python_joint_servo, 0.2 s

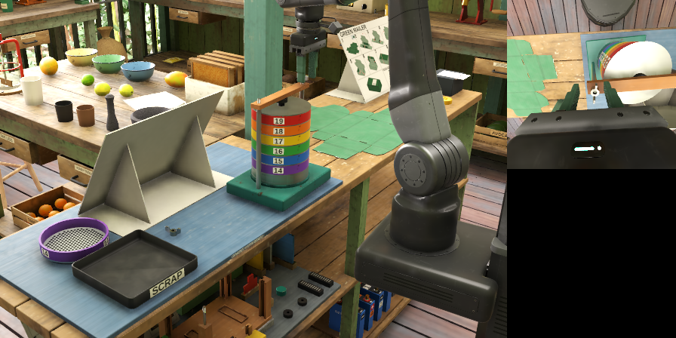R joints 22 26 74 0 79 -18, 493 -243 315, 0 0 -100, 7 100 0, 46. Torso joints 528. Camera -261 1218 796, 49 -77 -42, -84 -54 0
arm.servo_j([0.379, 0.460, 1.299, 0.001, 1.380, -0.310])
arm.gripper.move(0.046)
torso.move(0.528)

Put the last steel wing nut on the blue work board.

arm.servo_j([0.360, 0.472, 1.284, 0.001, 1.384, -0.292])
